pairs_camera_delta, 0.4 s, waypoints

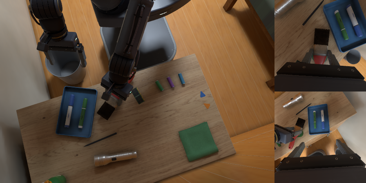R -249 -106 840, 4 62 79, -99 -8 11, 110. L -93 29 934, -19 52 83, -84 -53 13, 50. Camera 1740, 0 -23 -97

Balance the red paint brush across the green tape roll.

R: position x=+0 y=+0 z=+0 grip=-1 | L: position x=+0 y=+1 z=+4 grip=+20
